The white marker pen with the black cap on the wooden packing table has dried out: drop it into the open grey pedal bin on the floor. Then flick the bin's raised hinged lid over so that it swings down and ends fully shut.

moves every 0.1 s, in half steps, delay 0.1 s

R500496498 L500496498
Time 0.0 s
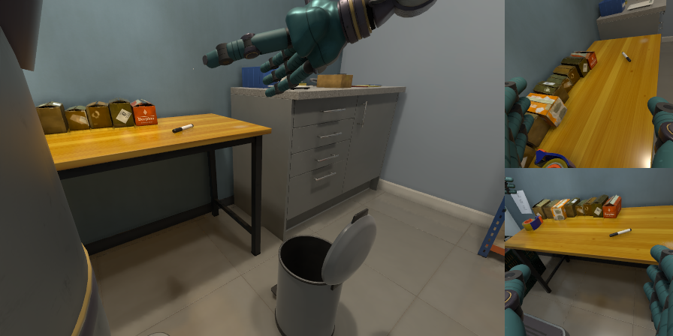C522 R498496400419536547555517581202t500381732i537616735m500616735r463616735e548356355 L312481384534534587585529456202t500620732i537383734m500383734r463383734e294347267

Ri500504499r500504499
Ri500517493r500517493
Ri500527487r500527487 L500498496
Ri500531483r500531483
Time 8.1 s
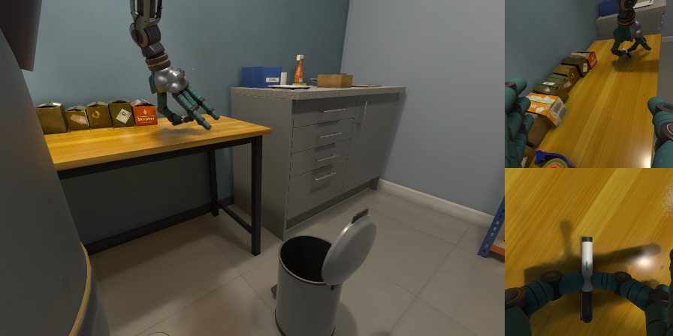C522 R426541496520593531594491466008t500478707i537642724m500515710r463635729e451376405 L312481384534534587585529455202t500620732i537383734m500383734r463383734e294347267

R518448486t500506497i500493504m500490495
R512472492i500492504
Ri500493503
R500498498i500494503
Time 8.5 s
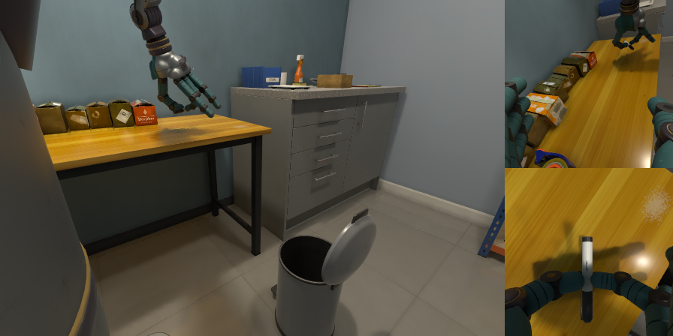C522 R429533494519593531594492466008t500478707i537634728m500515711r463640726e454370403 L312481384534534587585529456202t500620732i537383734m500383734r463383734e294347267

Rt500504498i500493503m500493496r500502499
Rt500502499i500493503m500495498
Ri500496501r500502498
R500494498i500501500r500502498
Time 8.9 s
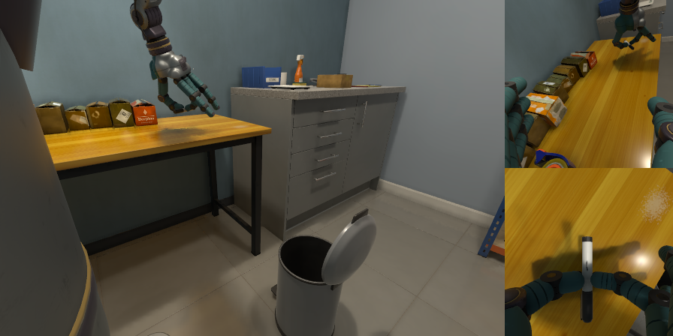C522 R429533494520593530593491466009t500478708i537626732m500515711r463641725e454370403 L312481384534534587585529456202t500620732i537383734m500383734r463383734e294347267

R500492498r500500499
Ri500502499r500495503
Rr500493504
R500496496r500493504
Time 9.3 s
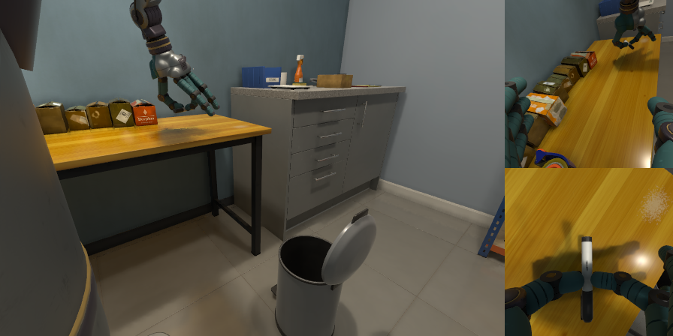C522 R429532494520593530593491466009t500478708i537627731m500515711r463639726e454370403 L312481384534534587585529456202t500620732i537383734m500383734r463383734e294347267

hold
R510496492500498500500r500497501
R526496482500496500500
R549494469500496500500t500503498m500494497r500497501
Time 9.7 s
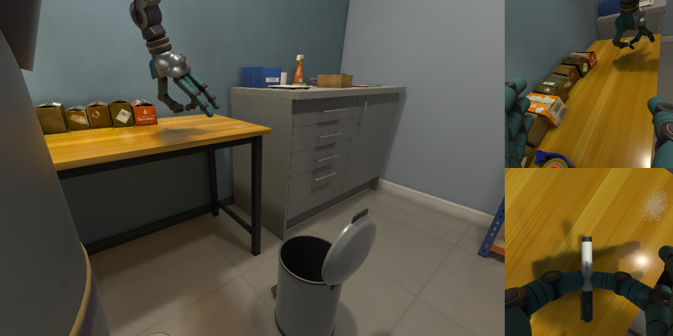C522 R431532494520593530594491467009t500478708i537628731m500515711r463632729e456368402 L312481384534534587585529456202t500620732i537383734m500383734r463383734e294347267

R565492457498494498500t500504498i500499501m500493496r500494502
R577492449496492498500i500498501m500492496r500494503
R587494445496492498500t500505497i500497501m500491495
R595494442496490496500t500506497m500490495r500498501
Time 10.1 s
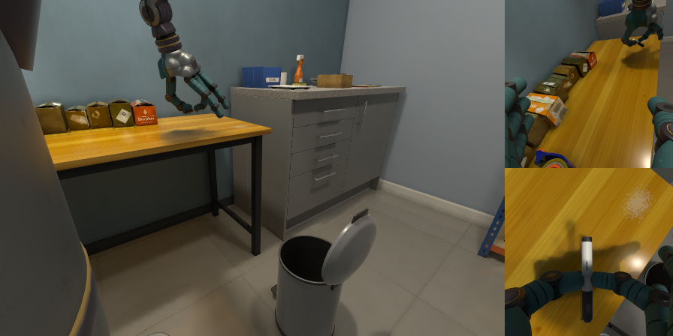C522 R445532484519593531595490472009t500478708i537626731m500515711r463626731e463359398 L312481384534534587585529456202t500620732i537383734m500383734r463383734e294347267

R595492440496490496500m500490494e534468483
R595492440496492496500r500499500e532470483
R593494442494492496500e534474483
R595494442494492496500e534480485
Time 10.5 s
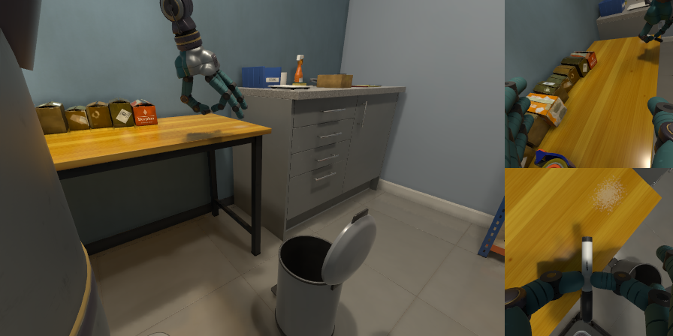C522 R466531471519593531597487480008t500478708i537625732m500514711r463625732e470351393 L312481384534534587585529455202t500620732i537383734m500383734r463383734e294347267

R595494442494492494500e536480485
R595494440496492494500
R595494440496492496500
R595496438494494496500
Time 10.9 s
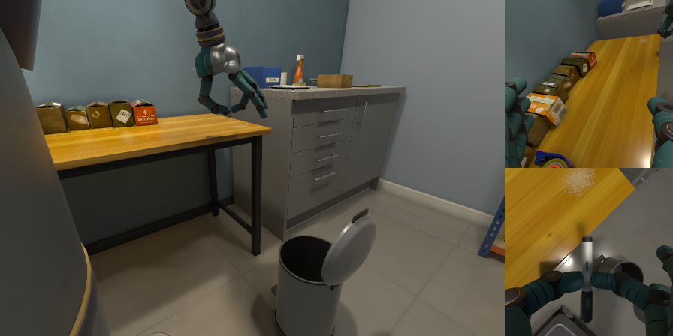C522 R486530459519594530598484488008t500478708i537625732m500514711r463624732e479345388 L312481384534534587585529455202t500620732i537383734m500383734r463383734e294347267

R595498438494494496500
R595502438496492496500
R595508436496490496500
R593514438496490496500
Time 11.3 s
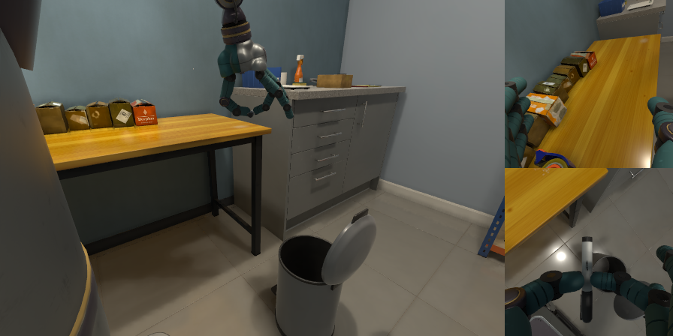C522 R507530446519594529598481496008t500478708i537625732m500514711r463624732e495343383 L312481384534534587585529455202t500620732i537383734m500383734r463383734e294347267

R589518441496488496500
R587526441496488496500
R587536443496488496500
R583546445496486498500
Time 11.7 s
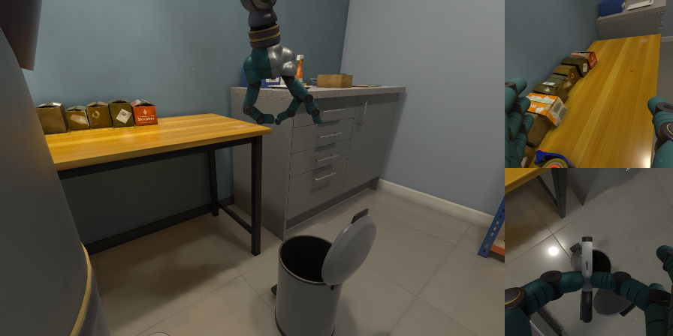C522 R526536433520594528597477506008t500478708i537625732m500514711r463624732e512348379 L312481384534534587585529455202t500620732i537383734m500383734r463383734e294347267

R579554449496486498500
R573564453496490498500
R563572459498492498500
R555582463500494498500
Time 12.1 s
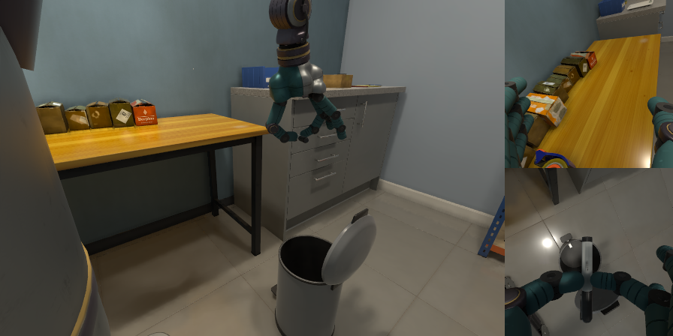C522 R543550423519595526596476517008t500478708i537625732m500514711r463625732e529360378 L312481384534535587585529455202t500620732i537383734m500383734r463383734e294347267

R549588467500494496500
R540594473500494498500
R532596479500494498500e556602499
R522600482500494498500e548608501
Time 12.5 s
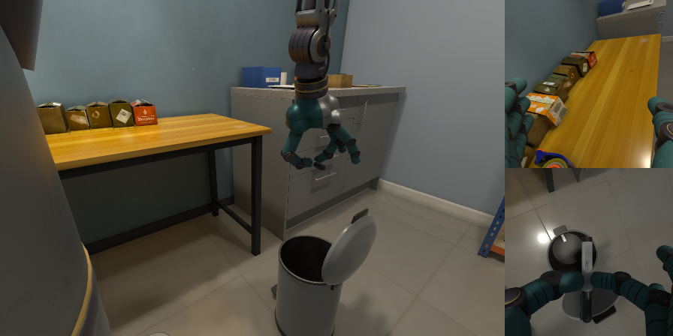C522 R553571417519595526594475522008t500478708i537625732m500514711r463625732e542381378 L312481384534535587585529456202t500620732i537383734m500383734r463383734e294347267

R516602488502494496500e534612507
R510604492502494496500e522614510
R504606494500494498500e512612510
R502604498500496496500e504612510
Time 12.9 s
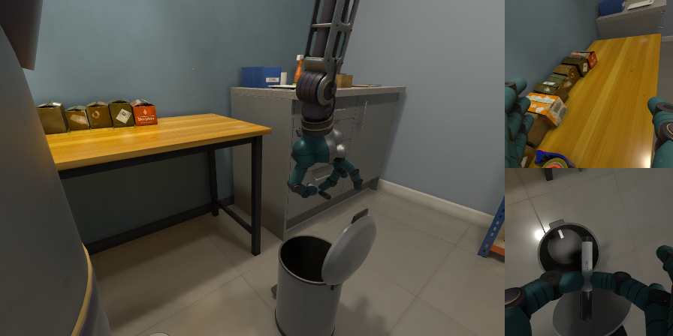C522 R557595414519595526593474527008t500478708i537625732m500514711r463625732e548404379 L312481384534535587585529456202t500620732i537383734m500383734r463383734e294347267

R500604498500496496500e496612510 Le498506504
R498602498500494496500e490610508
R496604498500494496500e486614504
R498596500502496496500e484606500
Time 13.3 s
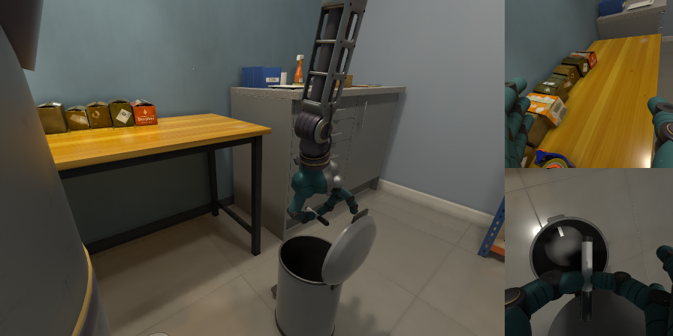C522 R557619414519595525591473532008t500478708i537625732m500514711r463625732e547428380 L312481384534535587585529456202t500620732i537383734m500383734r463383734e294347268

R498580500502496498500e484590498
R498560500502496498500t500503498m500495497e484568498
R496540500502496498500t500501500m500499500
R496522500t500499500m500501500
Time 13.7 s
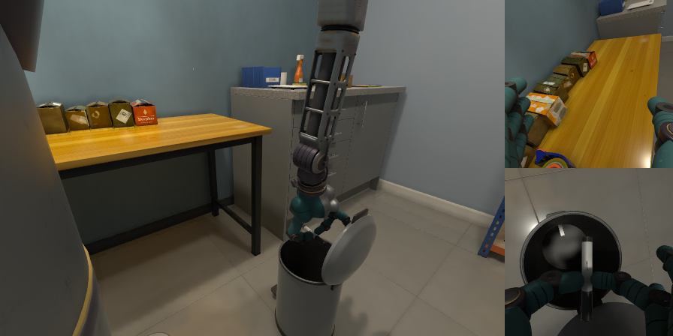C522 R557636414519595526590473535009t500478708i537625732m500515711r463625732e544443379 L312480384534535587585529456202t500620732i537383734m500383734r463383734e294347267

R498506500t500498500m500501500
Rt500497499m500502499
Rt500496500i500507497m500505500r500507497
Rt500497500i500523488m500507500r500521489
